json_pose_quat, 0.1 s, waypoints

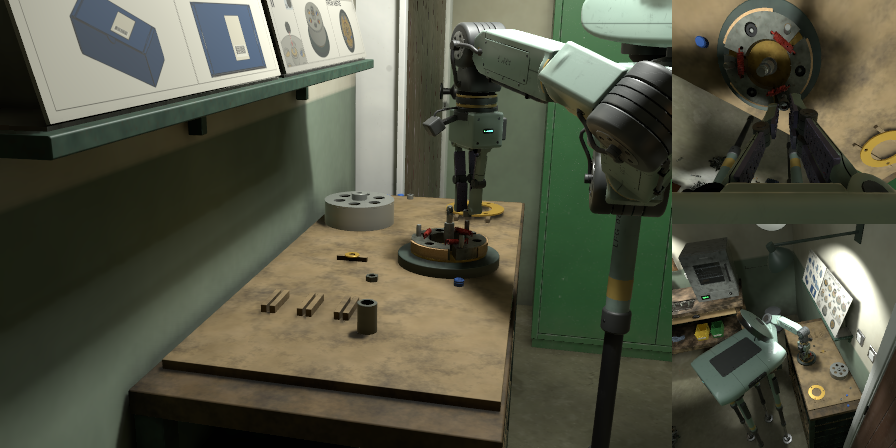R 449 -91 960, 0 0 -100, 0 -100 0, 13. Camera 995 932 1244, -28 -92 -27, -95 30 -1
{"arm": {"position": [0.449, -0.091, 0.960], "rotation": [0.001, 1.000, -0.001, 0.001], "gripper": 0.013}}

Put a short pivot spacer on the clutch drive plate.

{"arm": {"position": [0.449, -0.091, 0.957], "gripper": 0.007}}
